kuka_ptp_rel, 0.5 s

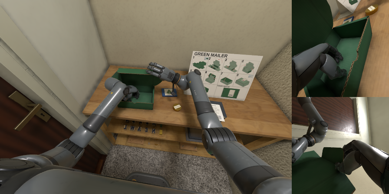R joints 41 7 -1 59 122 -78 -134, 646 56 227, 45 89 -6, -59 35 73, 23, tips 20 33 121, 26 73 124, 6 73 124, -15 76 121. L joints 16 23 -18 99 35 -69 -11, 590 165 19, 0 0 -100, -80 60 0, 34, tips 17 -22 124, 26 -72 125, 6 -72 124, -15 -72 121. Torso joints 685. Base. Head 8 50. Camera 123 10 616, 64 9 -77, 14 -99 0

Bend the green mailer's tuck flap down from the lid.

R: PTP_REL {A1 0.61, A2 -1.65, A3 2.45, A4 -3.35, A5 -3.31, A6 -6.28, A7 -23.70}
R: GRIP(18.3)
R: SET_thumb({thumb_x 0.1, thumb_y 11.6, thumb_z -1.8})
R: SET_index({index_x 0.0, index_y -3.6, index_z -1.0})
R: SET_middle({middle_x 0.0, middle_y -2.6, middle_z -0.5})
R: SET_ring({ring_x 1.2, ring_y -5.6, ring_z 0.0})
L: PTP_REL {A1 -0.02, A2 0.00, A3 -0.02, A4 0.10, A5 -0.06, A6 -0.05, A7 0.06}
L: GRIP(34.6)
